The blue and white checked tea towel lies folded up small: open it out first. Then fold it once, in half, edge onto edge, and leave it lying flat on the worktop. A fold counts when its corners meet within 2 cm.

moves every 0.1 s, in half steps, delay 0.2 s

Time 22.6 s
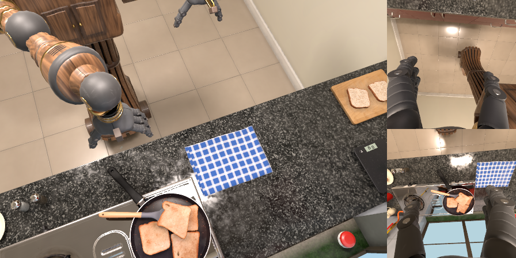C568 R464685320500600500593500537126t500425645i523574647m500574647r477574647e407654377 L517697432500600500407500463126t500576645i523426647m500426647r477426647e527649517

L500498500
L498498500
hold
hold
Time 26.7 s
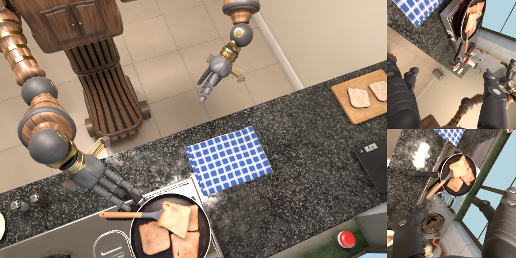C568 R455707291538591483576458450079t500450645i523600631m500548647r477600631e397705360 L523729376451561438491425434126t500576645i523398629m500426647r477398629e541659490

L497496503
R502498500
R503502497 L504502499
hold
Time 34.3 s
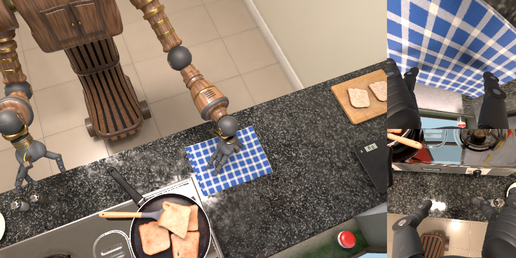C568 R390763310529581449413500450080t500451645i523603629m500548647r477603629e343773397 L560804342519596479575500566126t500576645i523398629m500426647r477398629e503749427

L499508502
L499508502
L498510500
L498512499
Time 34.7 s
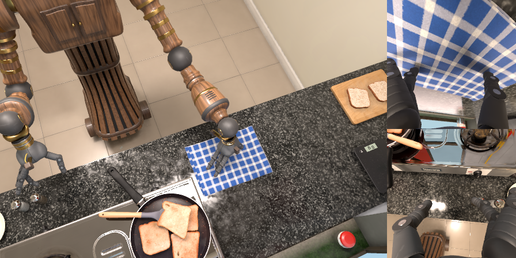C568 R391764309529581449413500450080t500451645i523603629m500548647r477603629e343773397 L560807342519596479575500566126t500576645i523398629m500426647r477398629e503749426

L500512498
L500510500
L499498502
hold
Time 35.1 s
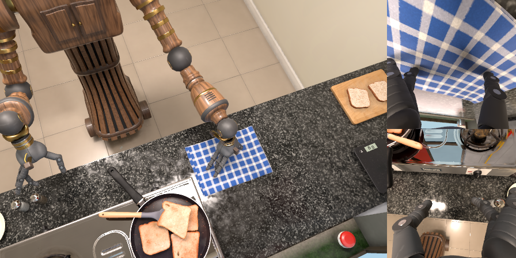C568 R390764310530581449413500450080t500451645i523603629m500548647r477603629e343773397 L560809342519596479575500566126t500576645i523398629m500426646r477398629e503749426

hold
L500500500
hold
L500500502
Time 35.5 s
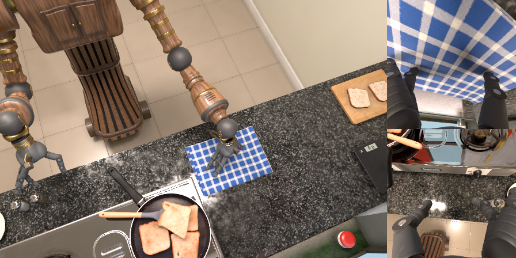C568 R391764309529581449413500450080t500451645i523603629m500548647r477603629e343773397 L560808342519596479575500566126t500576645i523398629m500426646r477398629e503750426

R500498502
R500500500 L499504496
R500500498 L498504500500494502500
L497502511500482502500m500501501
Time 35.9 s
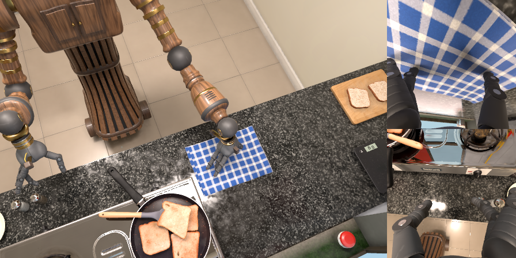C568 R391763310530581449413500450080t500451645i523603629m500548647r477603629e343773397 L560808342519596479575500566126t500576645i523398629m500425646r477398629e503749426

L496502517500474502500t500499501
L497502519500470502500m500502501
L498504519502470501500t500498501
L501504520502470501500
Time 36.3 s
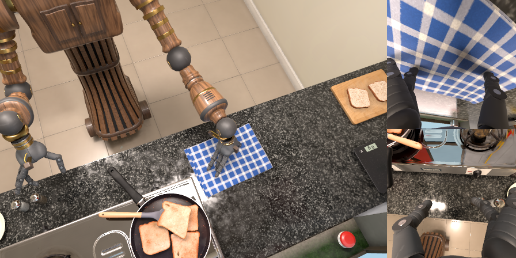C568 R390764309529581449413500450080t500451645i523603629m500548647r477603629e343773396 L560808344520596482565500576126t500576645i523398629m500425647r477398629e502751428

L501504520503468503500
L500504518501466506500t500499500m500502500
L500504516501466506500
L502504516503466505500
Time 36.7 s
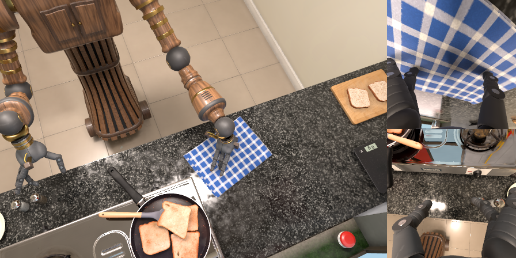C568 R391764309529581449413500450080t500451645i523603629m500548647r477603629e343773397 L560808348522597488546500589126t500575645i523398629m500425647r477398629e502752428

L500504516501466506500
L501502520501466506500
L503502520501466506500t500500499
L506504517500464508500
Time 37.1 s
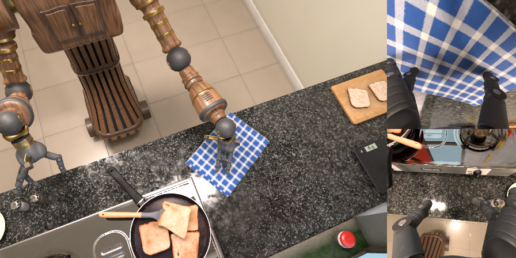C568 R390764310529581449413500450080t500451645i523603629m500548647r477603629e343773397 L560808351521598495523500597126t500575645i523398629m500426646r477398629e502750427

L508504517500464508500t500501500
R500500500 L508502517502464508500t500501500
L508502517500464508500m500502501
L506502517498464509500
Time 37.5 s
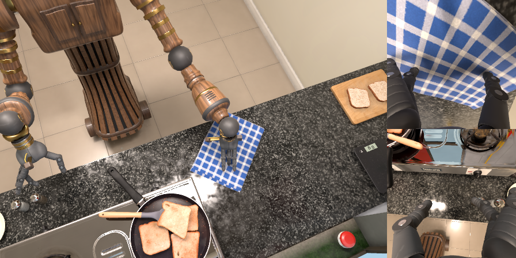C568 R391764309529581449413500450080t500451645i523603629m500548647r477603629e343773397 L561809355516599501496500600126t500576644i523398629m500426646r477398629e505748426

L506502515498464507500m500502502
L508502515498462507500
L510502514498462509500
L510504514498464509500m500503501
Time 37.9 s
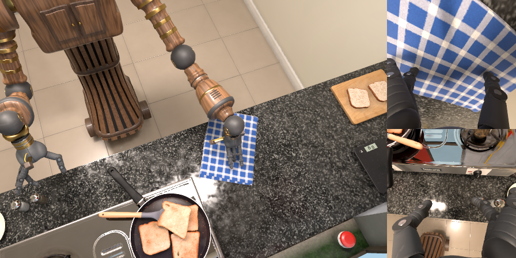C568 R391764310530581449413500450080t500451645i523603629m500548647r477603629e343773397 L562808358510599503470501595126t500576645i523398629m500425646r477398629e507746427

L510504516498464509500
R500498502 L511502518496462507500t500500501
R500500500 L510504516496462507500
R500500498 L509504512496462507500
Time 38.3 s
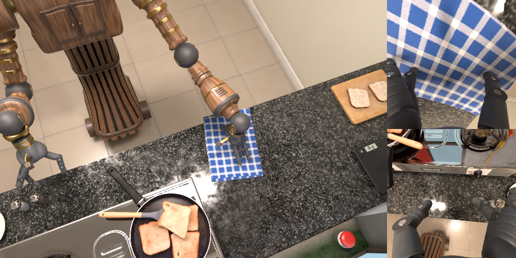C568 R391764310530581449413500450080t500451645i523603629m500548647r477603629e343773397 L565808361503600502444500583126t500576645i523398629m500426647r477398629e511744429

L512504514496462507500
L512504514494462508500t500498500
L514504515493462506500
L514504517493462506500
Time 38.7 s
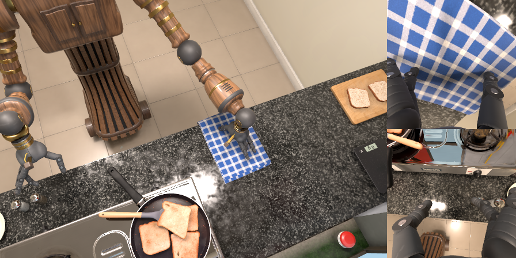C568 R391764309529581449413500450080t500451645i523603629m500548647r477603629e343773397 L566808364499600499426500567126t500577645i523398629m500426647r477398629e513744431

L514504515493464506500
L516504517493464504500
L516504515493462504500m500502500
L516504515493462504500
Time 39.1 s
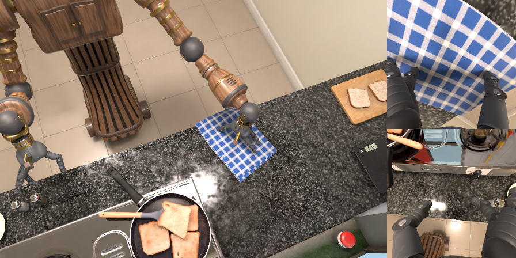C568 R391764310529581449413500450080t500451645i523603629m500548647r477603629e343773397 L569808366496600492410500544126t500575645i523398629m500426647r477398629e516746436

L515504513493464504500
L514502515492464502500
L516504515494464501500m500501501
L517504512494464501500
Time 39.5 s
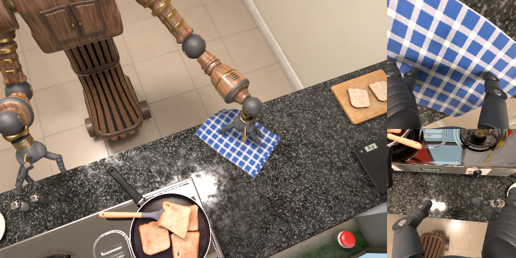C568 R390764310529581449413500450080t500451645i523603629m500548647r477603629e343773397 L572808368497599485402500518126t500576645i523398629m500427646r477398629e517748442

R501500498 L519504512494464499500
L519504512494464499500
L517504512494466501500m500501501
L517504512494466499500
